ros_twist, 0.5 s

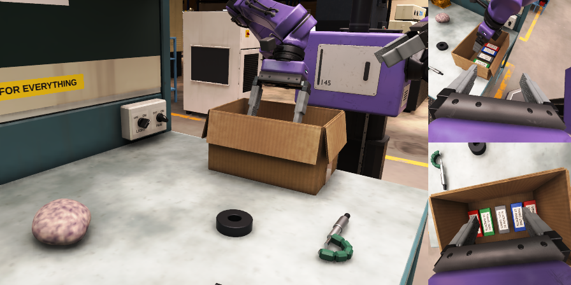R 616 -6 128, 41 3 -91, 8 -100 0, 94. L 451 168 259, 28 -76 -58, -94 -35 0, 94. Camera 1324 330 317, -78 -54 -31, -58 82 2

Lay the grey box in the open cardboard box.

right_twist: {linear: {x: -0.041, y: -0.002, z: 0.162}, angular: {x: 0.00, y: 0.00, z: 0.00}}
right_gripper: {position: 0.094}
left_twist: {linear: {x: 0.000, y: 0.000, z: 0.000}, angular: {x: 0.00, y: 0.00, z: 0.00}}
left_gripper: {position: 0.094}
